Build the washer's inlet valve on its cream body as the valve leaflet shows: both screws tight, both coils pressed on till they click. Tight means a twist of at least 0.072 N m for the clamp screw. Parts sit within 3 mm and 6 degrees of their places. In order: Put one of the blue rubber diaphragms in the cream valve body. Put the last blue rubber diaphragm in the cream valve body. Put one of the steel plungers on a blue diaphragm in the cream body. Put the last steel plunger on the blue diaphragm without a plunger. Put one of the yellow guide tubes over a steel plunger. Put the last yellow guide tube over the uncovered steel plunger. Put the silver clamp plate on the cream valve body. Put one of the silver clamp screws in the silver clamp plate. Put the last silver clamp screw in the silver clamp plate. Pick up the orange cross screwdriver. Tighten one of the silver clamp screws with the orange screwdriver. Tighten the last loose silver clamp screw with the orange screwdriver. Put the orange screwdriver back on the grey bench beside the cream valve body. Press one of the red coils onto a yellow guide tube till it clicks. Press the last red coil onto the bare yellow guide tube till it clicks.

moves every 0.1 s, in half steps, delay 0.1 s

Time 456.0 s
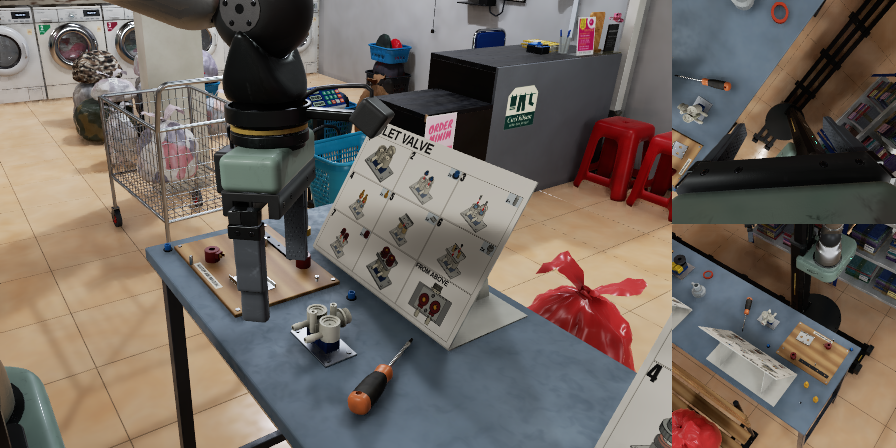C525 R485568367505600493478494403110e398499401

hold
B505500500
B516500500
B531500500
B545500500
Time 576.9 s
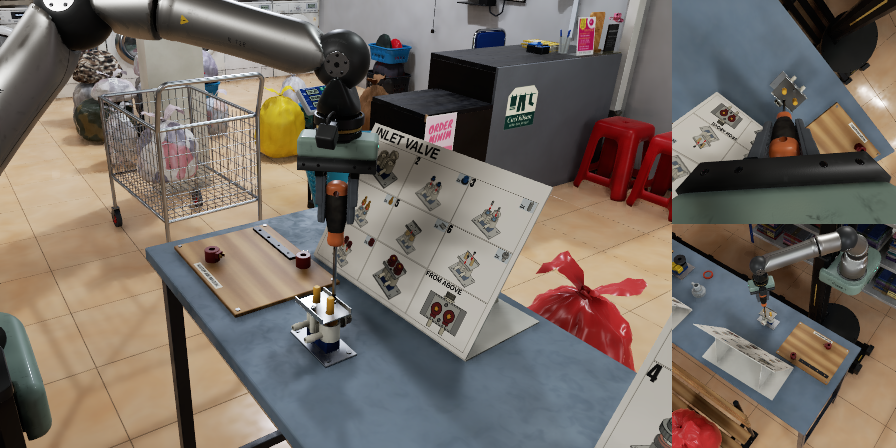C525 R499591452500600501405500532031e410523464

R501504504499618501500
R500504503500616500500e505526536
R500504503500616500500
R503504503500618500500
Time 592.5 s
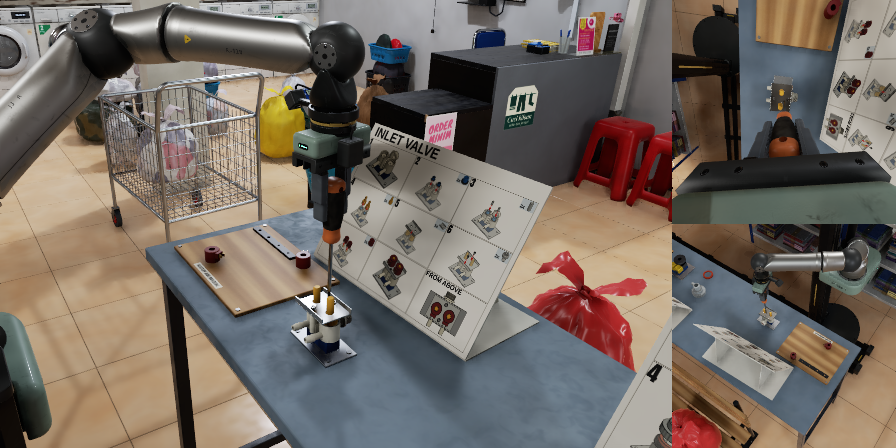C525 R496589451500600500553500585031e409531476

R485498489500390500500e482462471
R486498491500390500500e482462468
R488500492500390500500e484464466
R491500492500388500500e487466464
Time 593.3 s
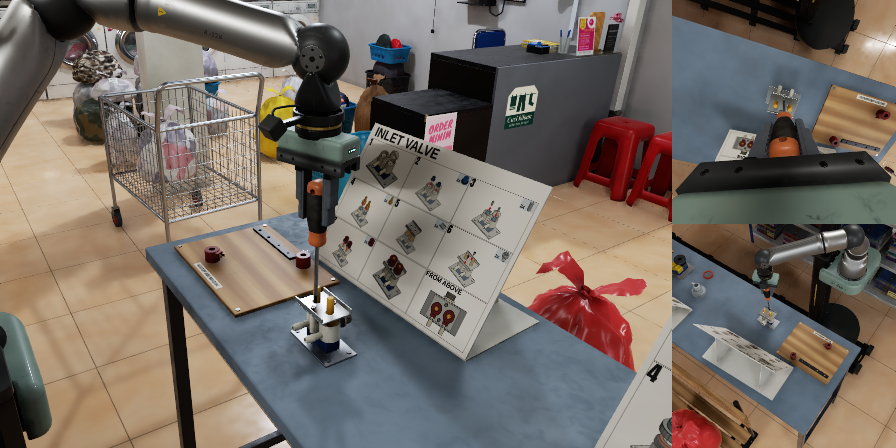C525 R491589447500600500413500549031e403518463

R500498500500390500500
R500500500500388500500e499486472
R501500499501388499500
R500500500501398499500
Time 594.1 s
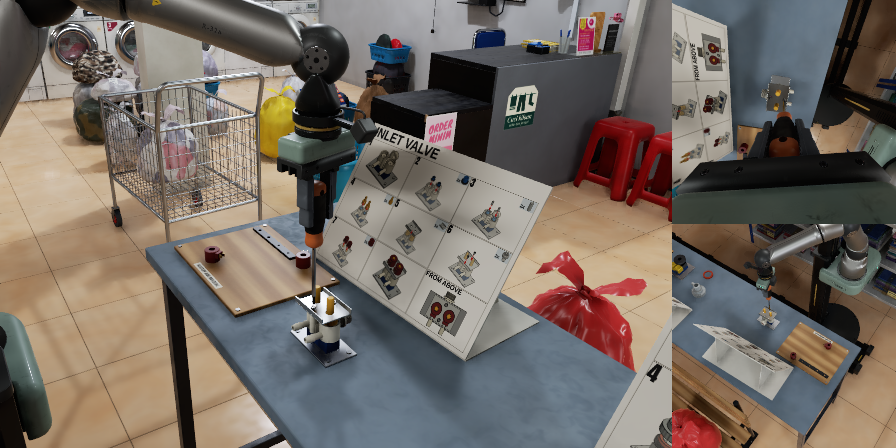C525 R492589447500600500434500425031e403512451

hold
hold
R499508499
R499514499
R500510500
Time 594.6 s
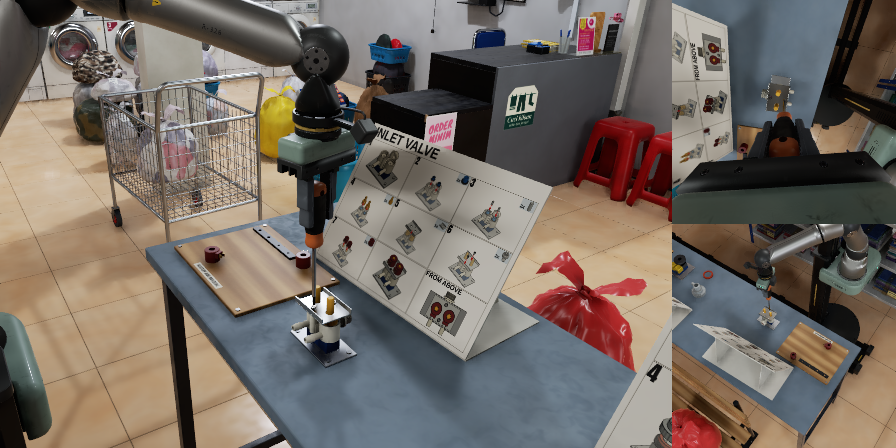C525 R491590447500600501434500425031e403512451

hold
hold
R499506501500526500500
R497506503500558500500
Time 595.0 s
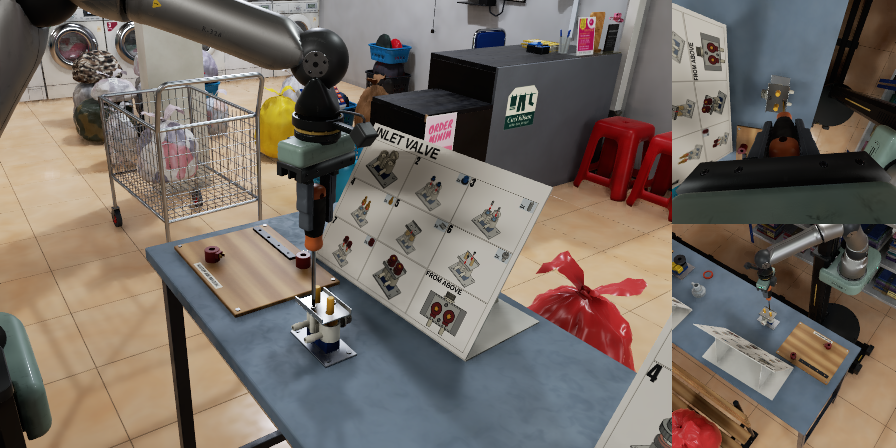C525 R491590447500600501428501431031e403513452

R497506503499586501500e498512531
R499506501500606503500
R499504501501614501500
R497504503500618500500e502518538
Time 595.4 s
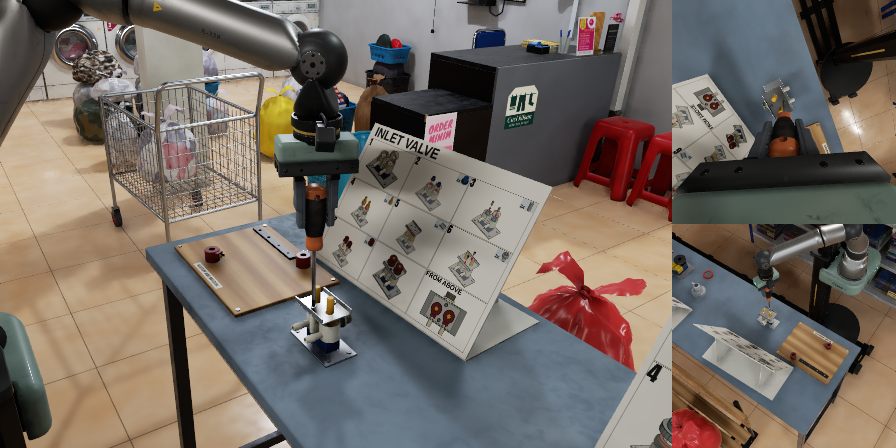C525 R491591447500600501400500499031e403515458

R498504504499618501500
R500504503499616501500
R500504503500616500500e505528541
R500504503500618500500
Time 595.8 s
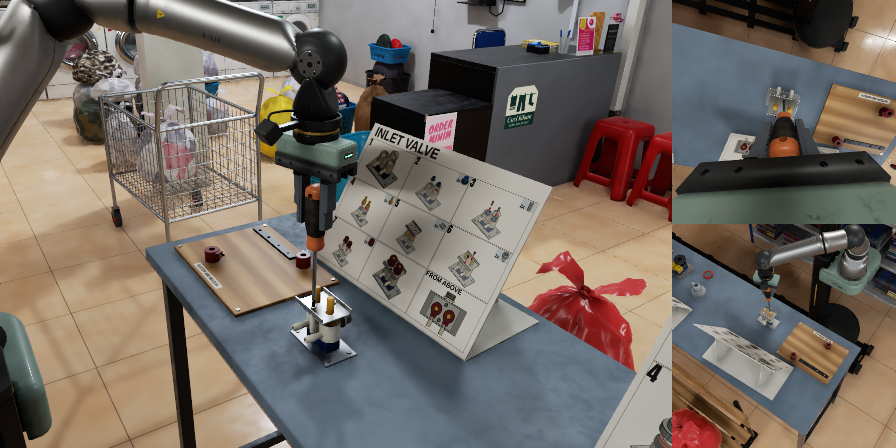C525 R491591447500600500437500577031e403520467

R501504504500618500500
R501504501500618500500e509534540
R501504501500616500500
R503504503499616499500e510538539
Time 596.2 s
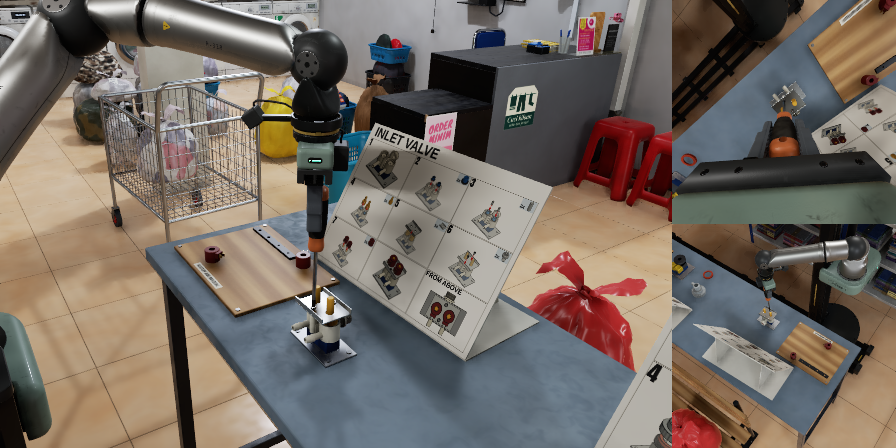C525 R491591447499600501521500598031e405527475

R501504501499618499500
R503504500500618500500e511540533
R503504500500616500500
R503504500497616500500e514542531
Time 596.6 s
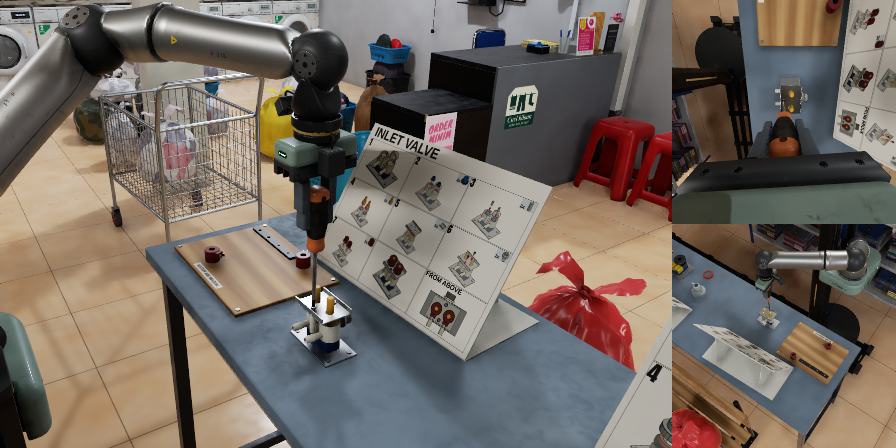C525 R491591448499600501590500544031e408535481

R501504501497618500500
R501504499497616500500e513544526
R501504499497616500500
R501504499497614500500e513540518
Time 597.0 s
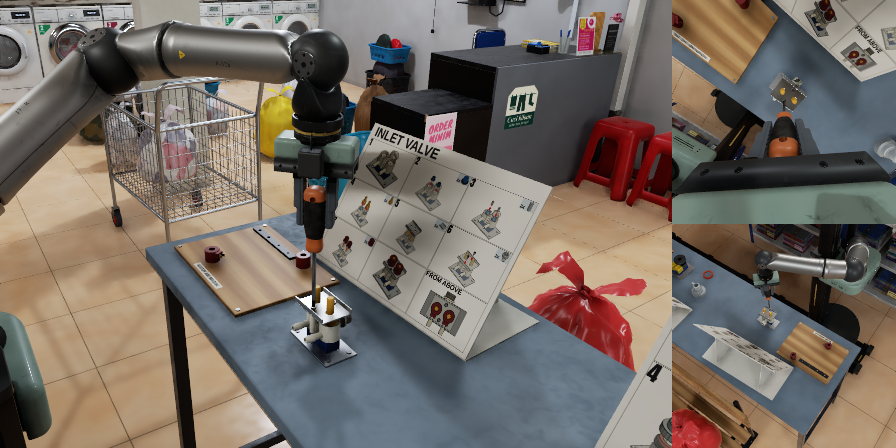C525 R491591448500600501591501458031e411544486

R500504500497596500500
R500504500499568501500
R501496499499528501500e507512505
R503490497500488500500
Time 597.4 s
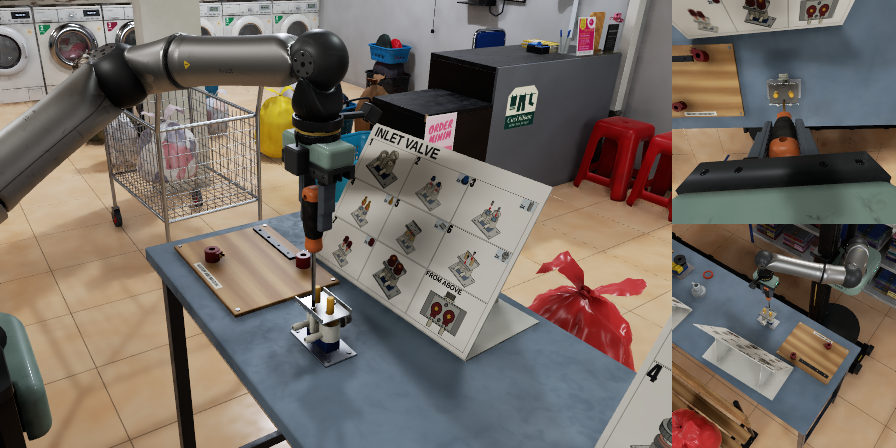C525 R492591447500600501559501419031e413548488

R501490499499442499500
R500496500500404500500e488470487
R499498501500388500500
R500500500500386500500e487466482
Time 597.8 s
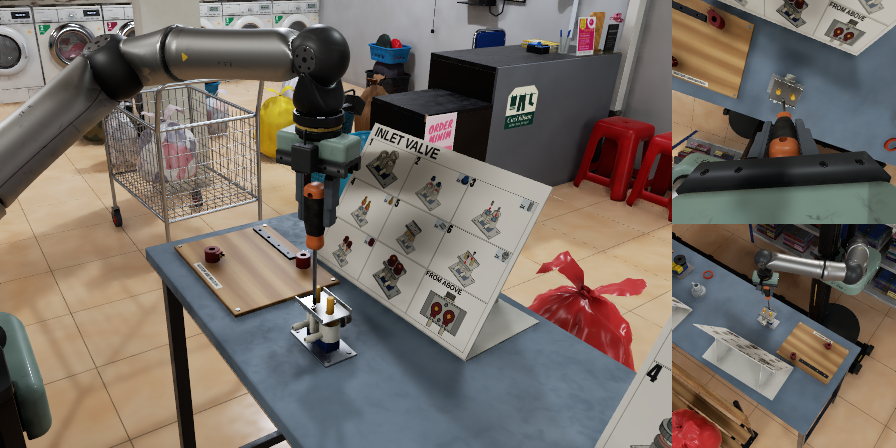C525 R492590447500600500596500470031e410542485

R499498501500386500500
R500500503500384500500e487464479
R497498500500386500500
R499500499500386500500e487464474
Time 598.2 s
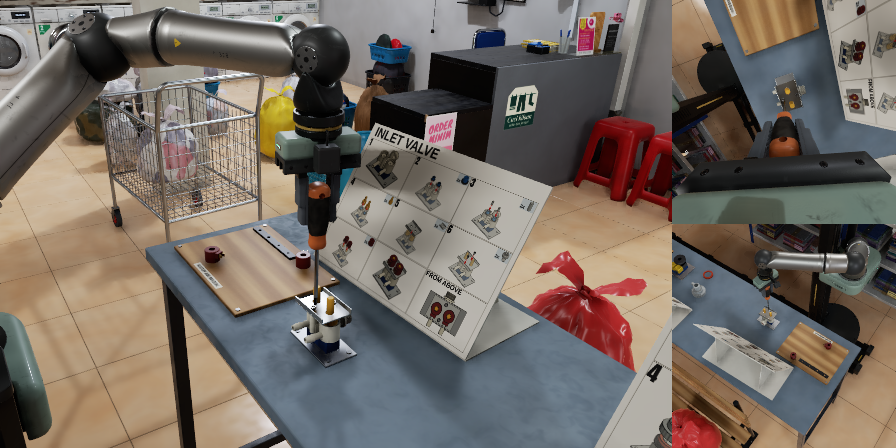C525 R492589448500600500583500555031e407534481

R500500500500384500500
R500498500500384500500e489466470
R499498499500386500500
R499500499500386500500e491468465
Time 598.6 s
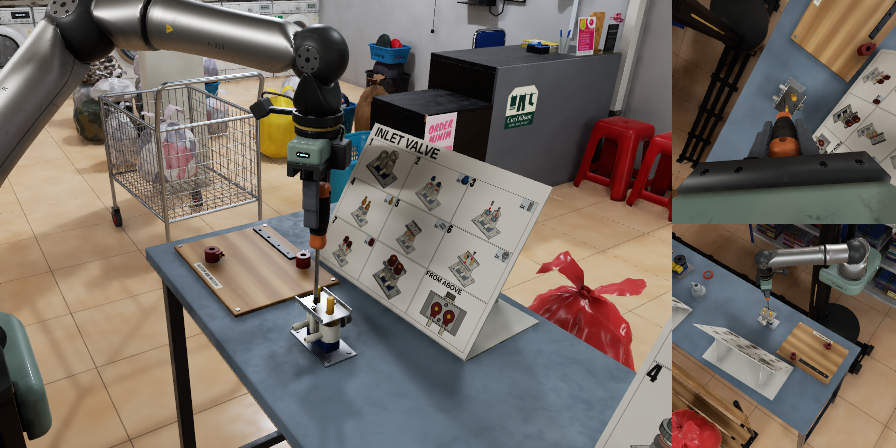C525 R491590447500600500509500600031e405526474

R500498500501386501500
R500498500500386500500e495472464
R499500499501386499500
R499500499501386499500
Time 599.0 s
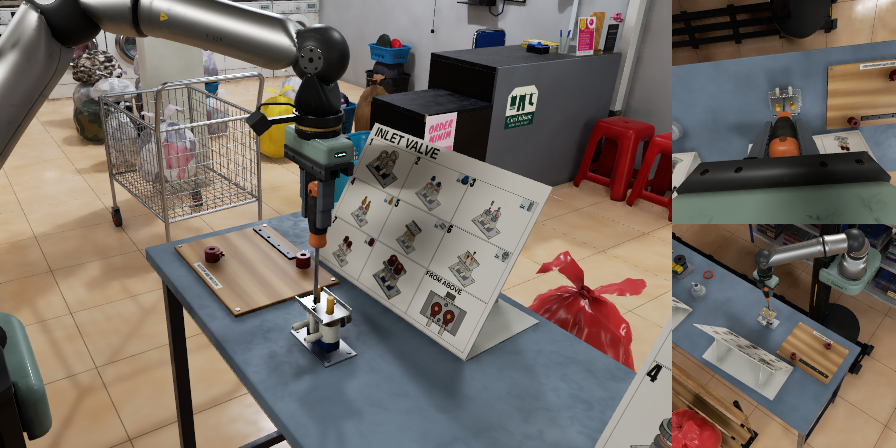C525 R491589447500600500437500578031e404521467

R501498499500386500500e496480466
R500498500500384500500
R501500501500384500500
R500500497501386499500e500484470
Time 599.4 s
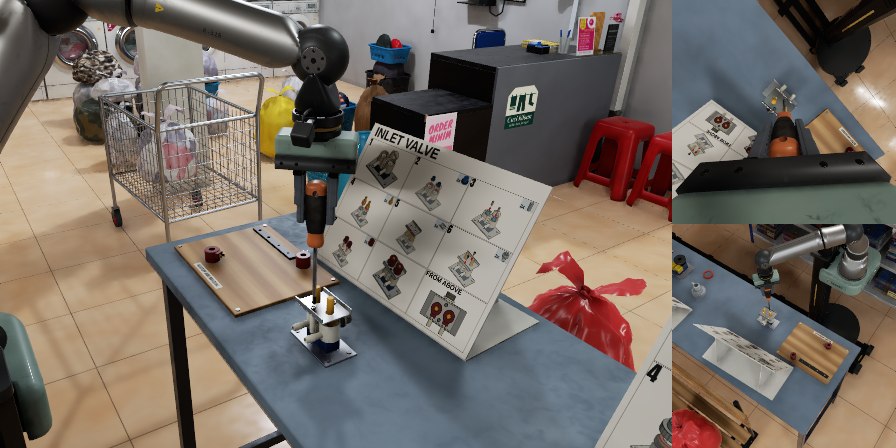C525 R491589447500600500401500488031e403515457

R501500499501386499500
R500500500500394500500
R500498500500436500500
R501498501501478499500
